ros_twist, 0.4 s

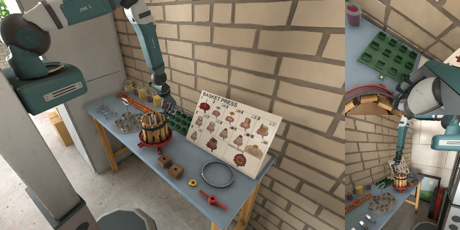R 504 -96 983, -35 19 -92, 85 -36 -40, 0, tips 16 39 124, 24 53 125, 7 54 124. Base. Camera -130 -664 1535, 65 53 -55, 59 -80 -7

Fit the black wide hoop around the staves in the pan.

twist: {linear: {x: 0.008, y: -0.005, z: -0.005}, angular: {x: -0.02, y: -0.04, z: 0.00}}
gripper: {position: 0.000}
thumb: {thumb_x: 0.000, thumb_y: 0.000, thumb_z: 0.000}
index: {index_x: 0.000, index_y: 0.000, index_z: 0.000}
middle: {middle_x: 0.000, middle_y: 0.000, middle_z: 0.000}
cmd_vel: {linear: {x: 0.000, y: 0.000}, angular: {z: 0.000}}
